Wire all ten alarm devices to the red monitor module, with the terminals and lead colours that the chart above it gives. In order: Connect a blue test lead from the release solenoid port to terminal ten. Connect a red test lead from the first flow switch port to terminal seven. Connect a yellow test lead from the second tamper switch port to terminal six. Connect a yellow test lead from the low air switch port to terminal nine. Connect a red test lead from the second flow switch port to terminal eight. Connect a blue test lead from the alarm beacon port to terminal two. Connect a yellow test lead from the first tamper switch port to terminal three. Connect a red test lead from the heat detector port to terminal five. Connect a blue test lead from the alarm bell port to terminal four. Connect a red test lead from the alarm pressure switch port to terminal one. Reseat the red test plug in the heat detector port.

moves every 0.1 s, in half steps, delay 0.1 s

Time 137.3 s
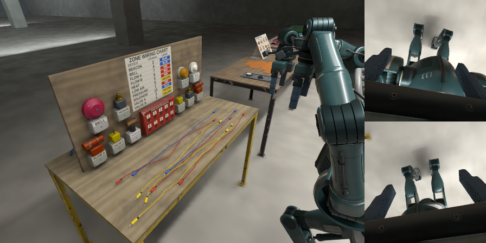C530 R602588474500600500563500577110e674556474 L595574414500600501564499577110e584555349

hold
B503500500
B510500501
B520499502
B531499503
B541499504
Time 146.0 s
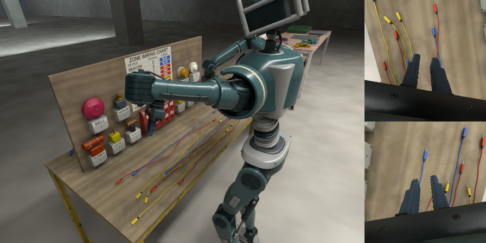C530 R543640583518592536596492473020e598557584 L455635449471592473446508584020e469556395

R522586540511526502500 L452596480498474511500
R519582537511524502500e493560504 L452594480501474512500
R518578535511524502500 L453590482500476510500
R518574535509524502500 L455584484498476509500
R514570534509522502500 L458578485498478509500e498560519
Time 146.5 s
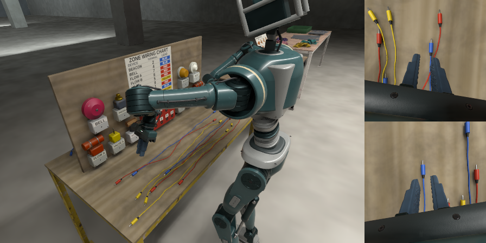C530 R548661593525588539587496451020e595571584 L443659444471589464427504568020e466568402

R513566530509520502500 L461574484500480508500e500558518
R511550522506514501500 L470558486500484508500
R507532515504510501500 L480538492501488506500
R504516507 L489520498
L496506499
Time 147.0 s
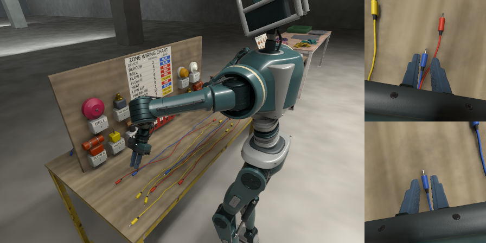C530 R550673598530587540581500441020e592578583 L436673441471587460418500558020e466578406

R500500500
hold
L500500500
R500504500 L502508500
R498510500 L502520500
R498520502 L502530502
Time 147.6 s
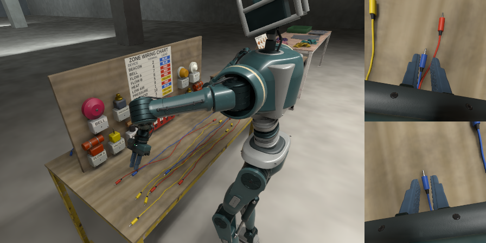C530 R550674598529587540581500441020e592578583 L436674441471587460419500558020e466579406

R497524503 L502532500498500500500
R498524502 L503526497
R498520500 L507518496
R498516500 L507512496
R500516500 L507508496
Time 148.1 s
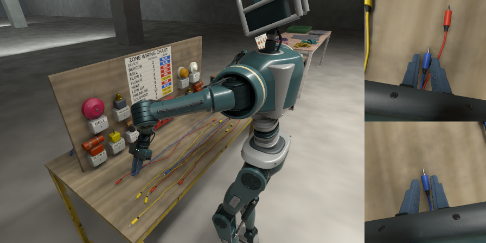C530 R549679598529587540581500441020e589582582 L437680440471587460419500558020e467582408

R500512500 L505508497
R500508500 L502508498
R500504500
L500502500
R500502500500500500480 L500500500500500500480
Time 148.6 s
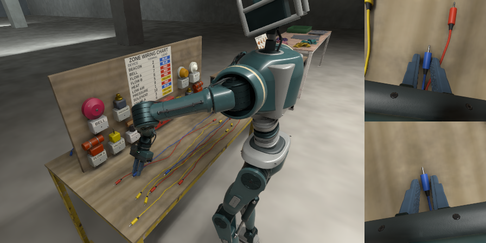C530 R549681598529587540581500441020e589583581 L438682440471587460419500558020e467583409

hold
hold
R502502500500500500500
R502502500
hold
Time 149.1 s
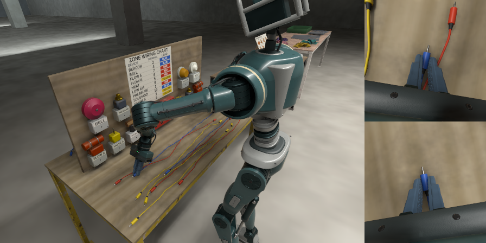C530 R549681598529587540581500441011e589583581 L438682440471587460419500558011e467583409

hold
R500490498500494500500 L500490502500506500500
R497478495500486500500 L503476505500514500500
R488462492500476500500 L503462512500524500500
R479454488500468500500e525484509 L500454518500532500500
R464456486500462500500 L494458528500538500500e501484477
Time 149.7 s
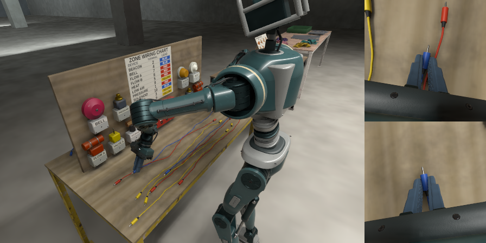C530 R547674597522587545589501455011e592579583 L438675442465587465429500570011e466578405

R455468484500462500500 L490466537500538500500
R443472482500460500500 L487472544500538500500
R436474480500460500500 L487474552500540500500
R430476473500460500500 L488476556500540500500
R427480469500462500500 L489480560500540500500
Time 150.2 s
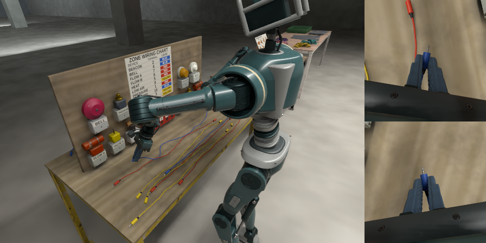C530 R532667592505587550599500489011e588576582 L435667454455587479458500591011e466575405

R426486466500462500500 L492486561500538500500
R424490462500462500500 L494490563500538500500
R423492458500460500500 L496492564500540500500
R424494454500460500500 L500496564502540500500
R425498450498460500500 L504500563502538500500
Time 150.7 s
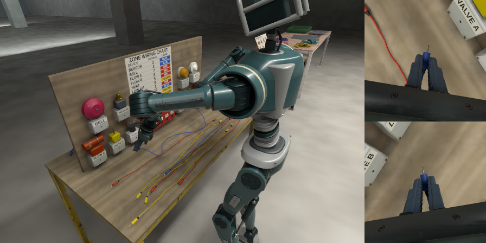C530 R513664581488587549597500524011e578575579 L434665470450587496492500600011e465574411

R426500447498462500500 L506500562500538500500
R431502448500462502500 L509500557500538500500
R435504449500462502500 L510502553500538500500
R439508450500460500500e466500479 L510506551502538500500
R445512455500460500500e468502479 L509510547502540500500
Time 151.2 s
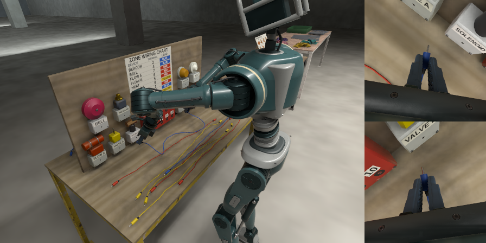C530 R495665568472587541583500556011e567576573 L436665485452587513526500597011e465574417

R450518460500462500500 L508516543500540500500
R456522469498462500500 L504518536500538500500
R463524482498466500500 L498518529500534500500
R470520495500472500500 L491516525502528500500e501518504
R480514501500482500500 L490512519500516500500e502518500
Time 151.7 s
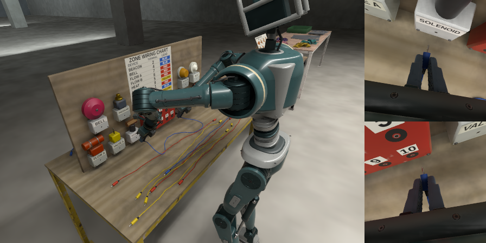C530 R484670561460587530562501579011e562579569 L436669495458586528555499583011e466576420

R486508503 L490506510500508500500
R493500504
R498500500500500500500 L498500500
hold
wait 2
R493498504 L495498503
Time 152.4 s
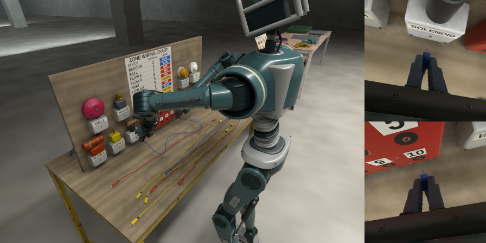C530 R482671561459587529559501581011e562579568 L435670496460586530558499581011e466577420

R487496505500500498500 L490498509500498498500
R483496508 L487498513
R484498510 L485498514
R486500509 L486500511
R488500509 L487500507
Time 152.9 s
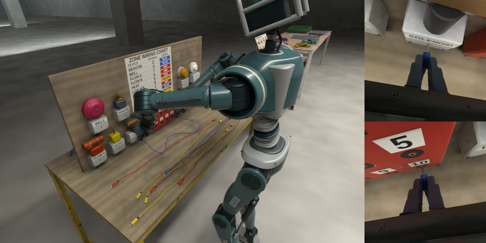C530 R479671563460587528558500581011e560580566 L432670498460587529558499582011e466577423

hold
L495498503
R497498503500500502500
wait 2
R495498505 L495498503
R491498506 L491498506
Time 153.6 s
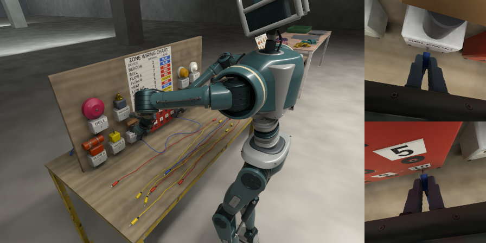C530 R478671564460588528558501581011e559580566 L431670499461587529558499582011e466578424

R490500509 L489500507500500502500
R492500508 L491500506
hold
hold
R493500506
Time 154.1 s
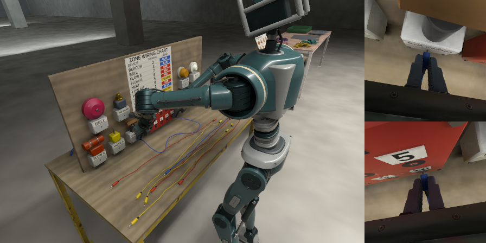C530 R477671564460588528558501581011e559580566 L431670499460587529558499582011e466578425

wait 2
R492500508 L491500506
R488500509503500503500 L488500509
R486500511 L486500509503500503500
R486498511 L486500509
hold
